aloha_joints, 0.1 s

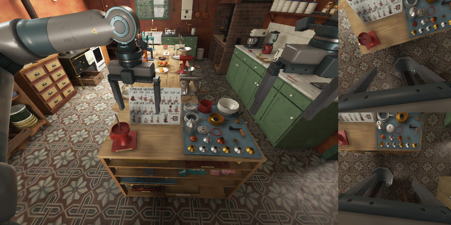R joints 129 50 -99 118 -58 98 -112, 456 -250 1383, 0 0 -100, 0 -100 0, 128. L joints 112 42 -87 118 -68 97 -102, 488 182 1317, 0 0 -100, 0 -100 0, 128. Torso joints 880. Base. Head 9 40. Camera 137 14 1614, 75 12 -65, 16 -99 0
[1.946, 0.731, -1.524, 2.060, -1.183, 1.697, -1.779, 1.00, 2.259, 0.876, -1.722, 2.060, -1.007, 1.702, -1.953, 1.00, 0.880, 0.000, 0.000, 0.000, 0.161, 0.705]

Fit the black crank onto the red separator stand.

[1.942, 0.727, -1.526, 2.049, -1.186, 1.698, -1.787, 1.00, 2.253, 0.872, -1.724, 2.049, -1.011, 1.703, -1.961, 1.00, 0.880, 0.014, -0.010, 0.053, 0.161, 0.705]
